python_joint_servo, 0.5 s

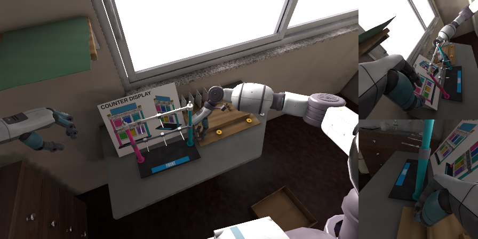R joints 96 22 -86 77 112 -65 -36, 669 93 30, -41 0 -91, 4 100 -2, 0, tips 22 45 153, 24 75 156, 8 54 93. L joints 119 104 -73 105 128 -71 -45, 508 584 419, 15 -14 -98, -69 70 -21, 24, tips 21 -35 153, 30 -80 155, 6 -80 155. Torso joints 428. Base. Camera 132 279 865, 63 -9 -77, -21 -98 -5
right.servo_j([1.680, 0.390, -1.498, 1.342, 1.954, -1.132, -0.630])
right.gripper.move(0.000)
right.move_thumb(0.022, 0.045, 0.153)
right.move_index(0.024, 0.075, 0.156)
right.move_middle(0.008, 0.054, 0.093)
left.servo_j([2.085, 1.821, -1.282, 1.832, 2.228, -1.241, -0.779])
left.gripper.move(0.024)
left.move_thumb(0.021, -0.035, 0.153)
left.move_index(0.030, -0.080, 0.155)
left.move_middle(0.006, -0.080, 0.155)
torso.move(0.428)
base.move(0.000, 0.000, 0.000)

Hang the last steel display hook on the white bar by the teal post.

right.servo_j([1.700, 0.397, -1.507, 1.358, 1.968, -1.131, -0.618])
right.move_thumb(0.022, 0.048, 0.152)
right.move_index(0.024, 0.069, 0.154)
right.move_middle(0.009, 0.054, 0.085)
left.servo_j([2.085, 1.821, -1.283, 1.832, 2.228, -1.240, -0.779])
left.gripper.move(0.025)
left.move_thumb(0.022, -0.035, 0.153)
left.move_index(0.030, -0.081, 0.155)
